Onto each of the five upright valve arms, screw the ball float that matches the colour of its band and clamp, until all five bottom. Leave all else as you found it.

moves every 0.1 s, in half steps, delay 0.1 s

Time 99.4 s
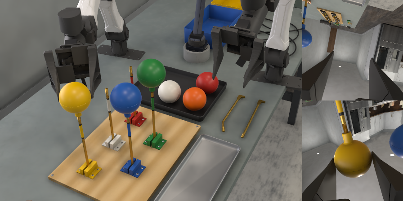C537 R453639453514493401599500514075 L544644458451539422586505448075

R467492425496514502500
R498492470496502502500
R530494516499490498500
R551498557499482498500
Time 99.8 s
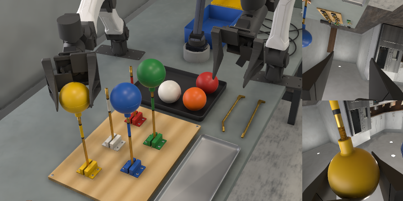C537 R454638444514492401599500514075 L544644458451539422586505448075

R549498585502480499500
R528498573502488499500
R500496536500498500500
R469494482498512501500
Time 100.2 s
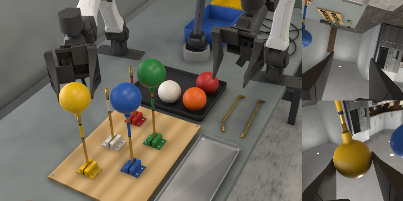C537 R454639454515492401599500515075 L544644458451539422586505448075

R441492445499522503500
R448492423
R461494428496514502500
R493494472496504500500
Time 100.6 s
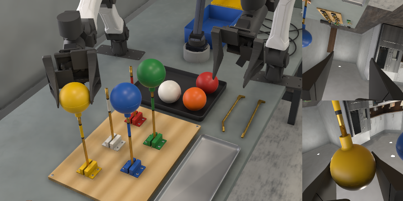C537 R453639446513493401599500513075 L544644458451539422586505448075

R525496519497492499500
R544496561499482498500
R546496587502480499500
R522496574502490499500
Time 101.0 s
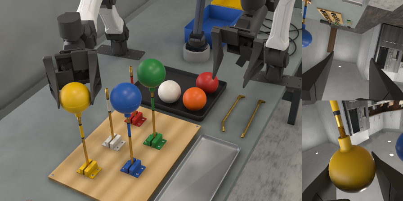C537 R454638449516492402599500516075 L544644458451539422586505448075

R497496538500500500500
R467496483498512501500
R443496446496522502500
R454494422496520502500
